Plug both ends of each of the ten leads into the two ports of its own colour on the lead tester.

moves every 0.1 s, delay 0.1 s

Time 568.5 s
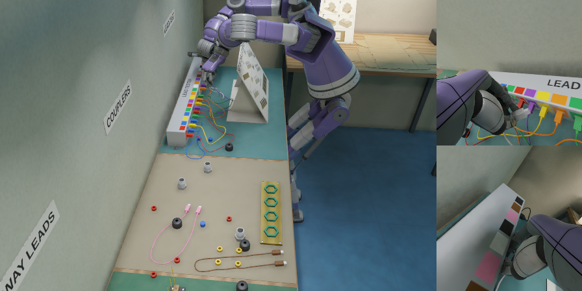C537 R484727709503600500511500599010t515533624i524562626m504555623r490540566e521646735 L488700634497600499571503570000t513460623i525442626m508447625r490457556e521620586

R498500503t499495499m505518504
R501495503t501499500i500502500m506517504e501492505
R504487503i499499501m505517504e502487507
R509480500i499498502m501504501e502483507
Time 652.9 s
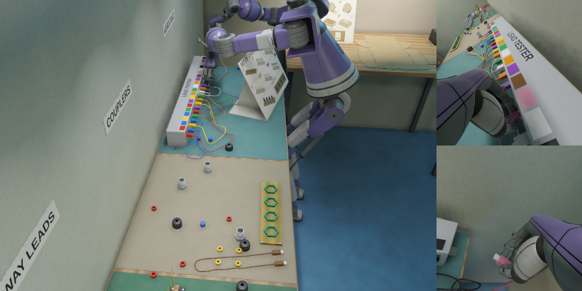C537 R494700774499600502414498551008t515534624i524557625m505556626r490543555e582677789 L484727700488599502504499600007t513465624i523444625m506442625r490457556e509665656

L506499498500503491500
L506499498500504490500e498495498
L504499499500503492500
L502499500
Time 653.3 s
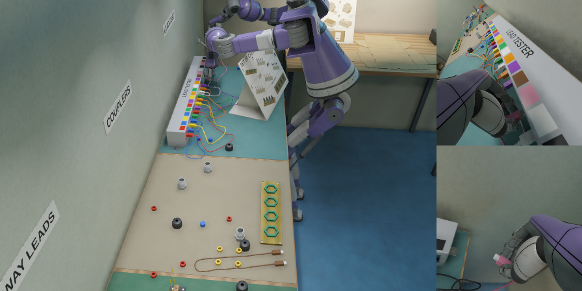C537 R494700774499600502414498551008t515534624i524557625m505556626r490543555e582677789 L486727699498600502508498600007t514466624i523443625m506443625r490457556e508664655

L501500500500500498500
hold
hold
hold
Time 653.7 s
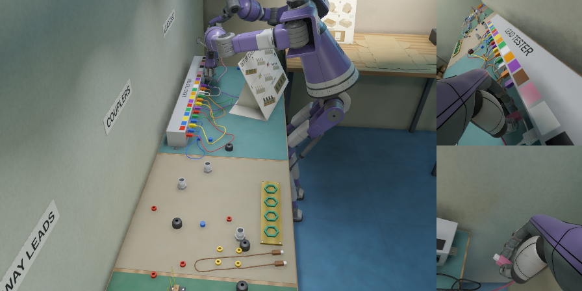C537 R494700774499600502414498551008t515534624i524557625m505556626r490543555e582677789 L487727699501600502508498600007t514466624i523443625m506443625r490457556e508664655

L498500500 B498499500
L495500500 B496498500
L492499499 B493496500
L489499498 B490495500
L487500497 B488494500
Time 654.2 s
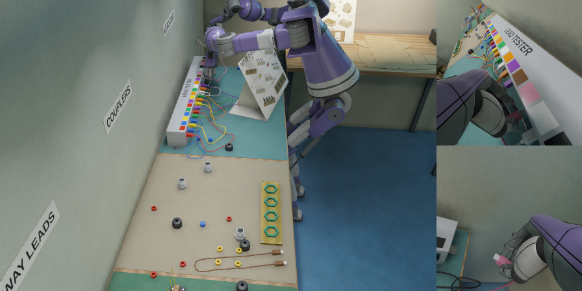C537 R496700775499600502414499551008t515534624i524557625m505556626r490543555e585677789 L486727699501600502508498600007t514466624i523443625m506443625r490457556e511663656

L487500497 B487494500
L487500498 B487494500
L487500498 B488494500
L488500498 B489495500
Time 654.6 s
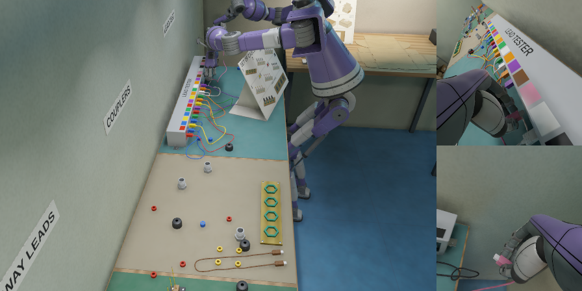C537 R502700775499600502414498551008t515534624i524557625m505556626r490543555e591677790 L487727699501600502508498600007t514466624i523443625m506443625r490457556e517663658

L491500498 B492496500
L494500499 B495497500
hold
hold
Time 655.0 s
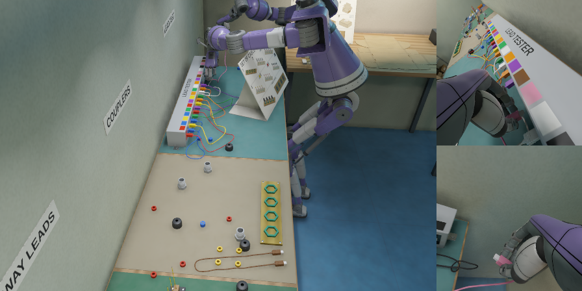C537 R506700776499600502414498551008t515534624i524557625m505556626r490543555e593677791 L487727699501600502508498600007t514466624i523443625m506443625r490457556e520662659

hold
Lt503480493m500508497
hold
hold
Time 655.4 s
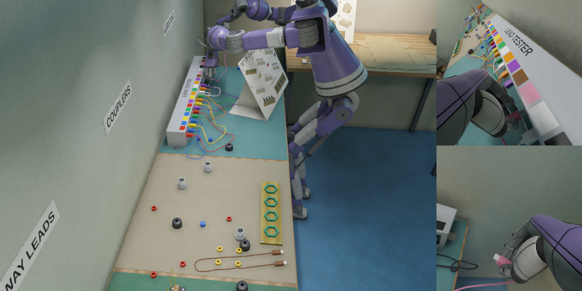C537 R506700776499600502414498551008t515534624i524557625m505556626r490543555e593677790 L487727699501600502509498600007t514466624i523443625m506442625r490457556e520662659

L499500500
L498499500499499500500
L496498501499499501500
L494498501499498501500
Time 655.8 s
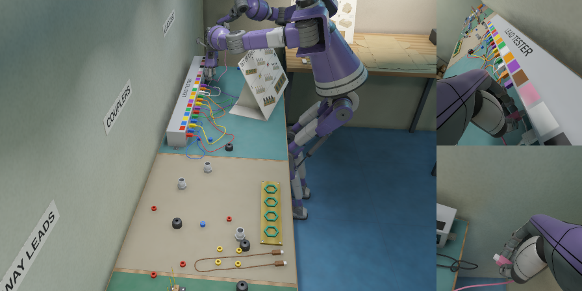C537 R506700776499600502414498551008t515534624i524557625m505556626r490543555e593677790 L486727699501600501508499600007t514466624i523443625m506442625r490457556e520662660

Rt501518493i498491496 L493499501499499501500
L494500501499499502500
L496501501500500507500
L498502500501500512500
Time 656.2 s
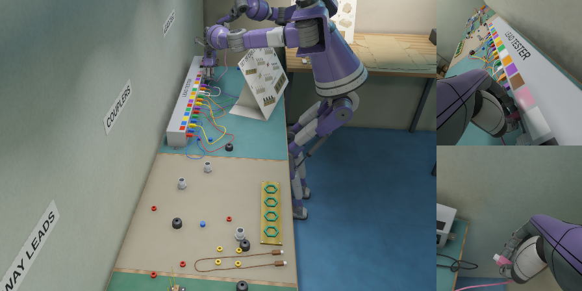C537 R506700776499600502414498551008t515534624i524557625m505557626r490543555e593677790 L484726700499600500506500600007t514466624i523443625m506442625r490457556e521662662

L498503500502500511500
L498502500501500508500
L497501500501500505500
hold
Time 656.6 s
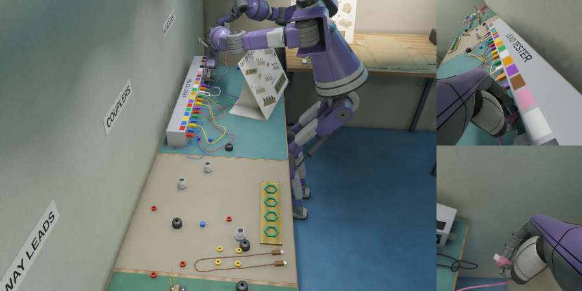C537 R506700776499600502414498551008t515534624i524557625m505557626r490543555e593677790 L483727700486599501507500600007t513465624i523443625m506442625r490457556e520663659

hold
L497500501500500500500t506480493m499510496
hold
hold
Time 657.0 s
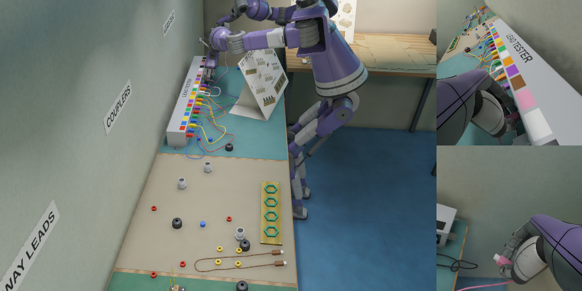C537 R506700776499600502414498551008t515534624i524557625m505557626r490543555e593677790 L483727700485599502506499600007t512465624i523443625m506442626r490457556e520663659

hold
L498500500
hold
L497500500
hold
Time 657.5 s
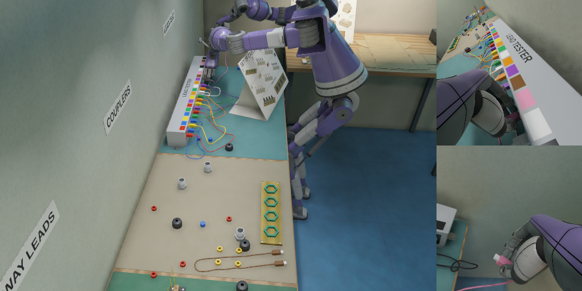C537 R506700776499600502414498551008t515534624i524557625m505557626r490543555e593677790 L483727700485599502507499600007t513465624i523443625m506442626r490457556e520663659

L497500501
Lt507480492i499510496m500510495
L497501501
hold
hold
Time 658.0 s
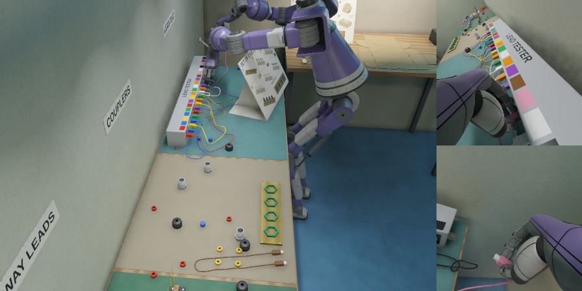C537 R506700776499600502414498551008t515534624i524557625m505557626r490543555e593677790 L483727700485599502506499600007t513465624i523443625m506443625r490457556e520663659

hold
L495500500500500499500t507474490i498513495m499512494
L494499500500500496500t507473489i497514495m499513494
L491498501499500493500t507472488i497514494
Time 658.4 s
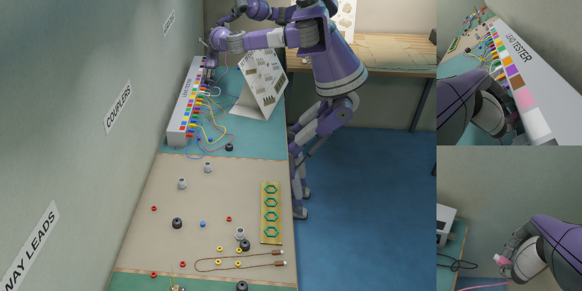C537 R506700776499600502414498551008t515534624i524557625m505557626r490543555e593677790 L483727700488599501507499600007t513465624i524444625m505443625r490457556e520663660

L489498501499500491500t508472488m500513493
L490498501499500491500
L491499501500500494500
L492500501
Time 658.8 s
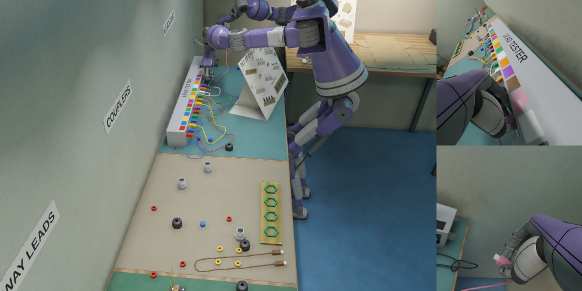C537 R506700776499600502414498551008t515534624i524557625m505557626r490543555e593677790 L482726700500600500506500600007t512465624i523443625m506443625r490457556e522662665

Lt506473489
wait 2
Lt503486495i500507497m500507497
L495500500t501500500i501500500m500501500
L498501500t501501500i500499500m500499500
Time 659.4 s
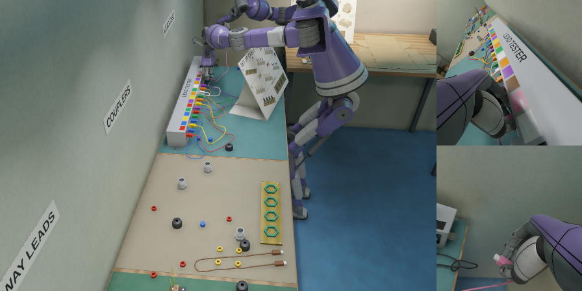C537 R506700776499600502414498551008t515534624i524557625m505557626r490543555e593677790 L482726700500600500506500600008t511465624i523442625m506442625r490457556e522662665

L502501499500501500500t501502500i500499500m500499500
Rt502518494i498491497m500490494 L506502499500503499500t501502500i500498500m500498500
L509503499500504499500t500502500i500498500m500498500
L509503500t501504500i500495500m500496500r500501504
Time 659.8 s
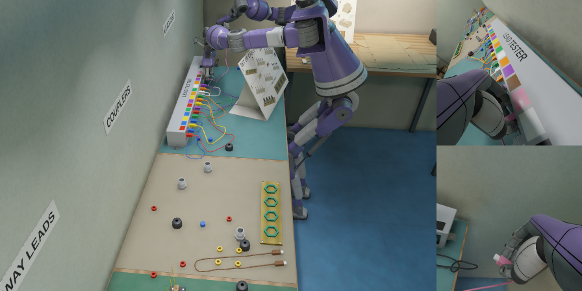C537 R505700776499600502414499551008t515534624i524557625m506556625r490543555e593677791 L484727700500600500509500600013t512468624i523440626m506439626r490457556e521662662

L506502500500502500500t502503501r500502506
L503501500i501497500m500497500r500503507
Lt502500500r500501505
Lr500501504
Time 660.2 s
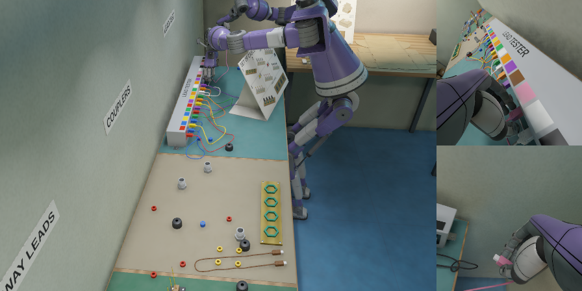C537 R506700776499600502414498551008t515534624i524557625m506556625r490543555e593677791 L485728700500600500511500599020t514471625i523436626m506436626r490460563e521663661

Lr500500503
Lt504493500i498505500m498507500
Lt504492501m498510497
Li498505500m499510496
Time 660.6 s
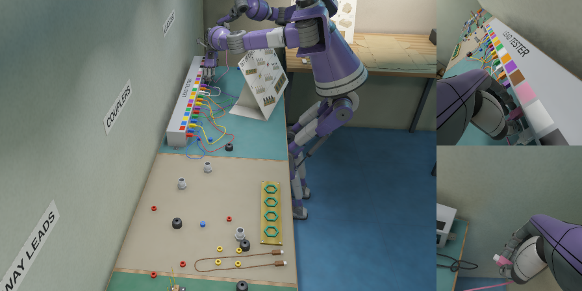C537 R506700776499600502414498551008t515534624i524557625m506556625r490543555e593677790 L486728700500600500511500599011t517466625i522439626m504441625r490460566e521663661

Lt502496500i499505500m500510495
Lt502494499m500507497
Rm500491496 Lt502492498i499505500
Lt503489496i499508498
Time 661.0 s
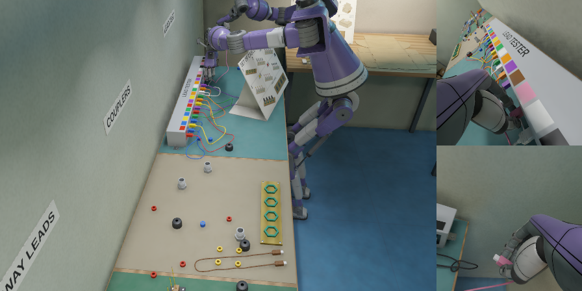C537 R506700776499600502414498551008t515534624i524557625m506556625r490543555e593677790 L486728700500600500511500599005t518465626i521441627m504449622r490460566e521663661

hold
Lt502489496
Lt502486495
hold
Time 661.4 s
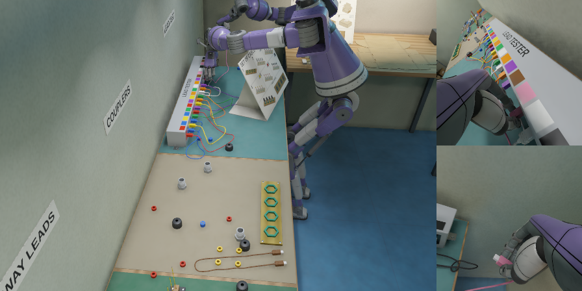C537 R506700776499600502414498551008t515534624i524557625m506556625r490543555e593677790 L486728700500600500511500599004t519465625i521442627m504449621r490460566e521663661

hold
L499500500
L497500500
L495499500
L492499500501500500500
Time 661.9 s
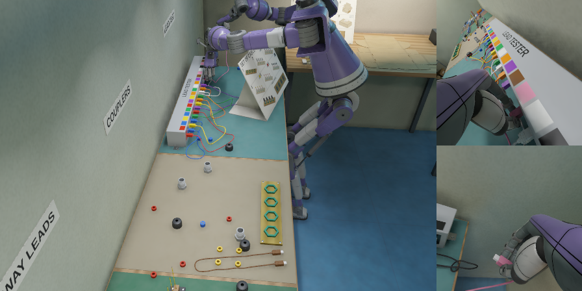C537 R506700776499600502414498551008t515534624i524557625m506556625r490543555e593677790 L485728700500600500511500599004t518465625i521441627m504449622r490460566e521663662

L489498500
L487498500
L486498500t503498500m501505497
L484499500t505497500m502508495
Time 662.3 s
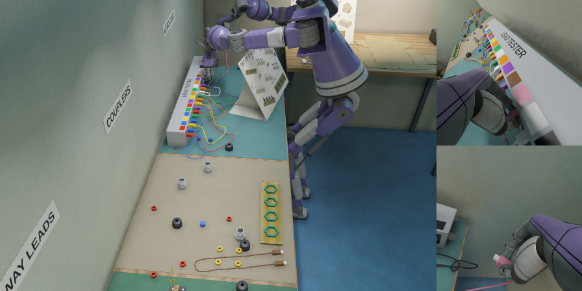C537 R506700776499600502414498551008t515534624i524557625m506556625r490543555e593677790 L483727700501600500511500599004t517464624i521441627m503448622r490460566e522662664

L487500501t506495500
L486500501t506492499m501505497
Lt504490498
Lt502488497m500505498
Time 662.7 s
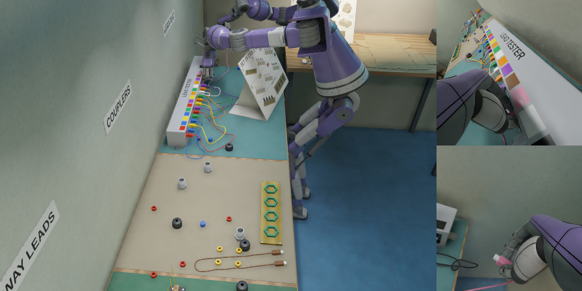C537 R507700776499600502414498551008t515534624i524557625m506556625r490543555e593677790 L483727700502600500511500599005t521465626i521441627m504448622r490460566e523662665

hold
hold
L488500500t494500498i502504498m503495503
L490500499t493507498i504497498m502488504
L494501499t493509498i504495497m503484504
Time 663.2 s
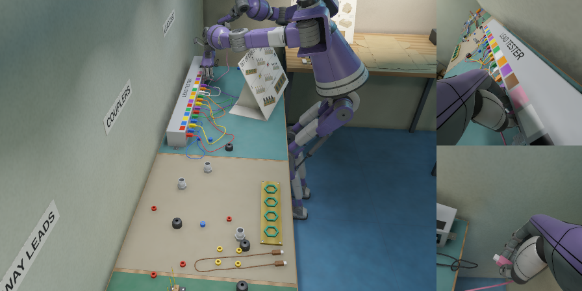C537 R506700776499600502414498551008t515534624i524557625m506556625r490543555e593677790 L483727701502600500511500599006t518464625i522439627m504446623r490460566e522662665

L499500498t496509499i503496497m503483504e496496493
L503493496t500503500m503484504
L506484496i500500499m504486503
L509477499t502499501i499500501m500501500e492486489
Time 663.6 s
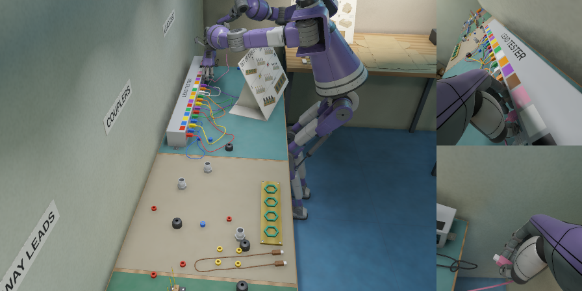C537 R505700776499600502414499551008t515534624i524557625m506556625r490543555e593677790 L484725700500600500511500599025t513472624i526435624m507429627r490460566e520660661

L509474500i498501502m499506499e492481493
L505479499m498508499e494482496
L503486499e496487499
hold
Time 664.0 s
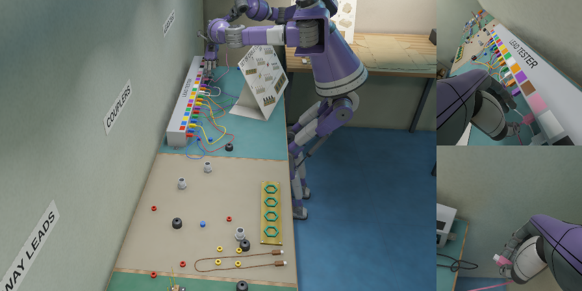C537 R506700776499600502414498551008t515534624i524557625m506556625r490543555e593677791 L487716700500600500511500599021t515471625i524435626m507434626r490460566e518653658

L501498500
hold
hold
R501489499501499500500 L498498492500502500500e496494493
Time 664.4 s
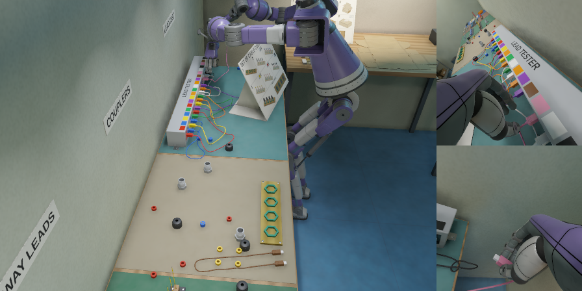C537 R506700776499600502414498551008t515534624i524557625m506556625r490543555e593677791 L487715700500600501511499599020t515471625i524436626m506436626r490460566e518653658

R502477497502497501500 L495495483500505500500e493485482
R504460494502496501500 L490489469500510500500e489474467
R507448492501494500500 L487486458500514500500e489467456
R509440491500494499500 L485484449499517500500e492466447
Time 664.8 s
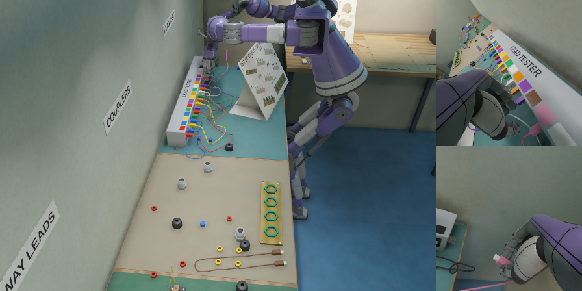C537 R507689775498600504412497548008t515534624i524557625m506556625r490543555e590671792 L484712691500600500521500598020t515471625i524436626m506436626r490460566e514644646

R509440490500494500500 L485484448500517500500e497471444
R508441490500493500500e487461506 L485484449500517500500
R508442490500493499500e495450511 L485484449499517500500
R509439490499494500500e497442509 L485483447499517500500
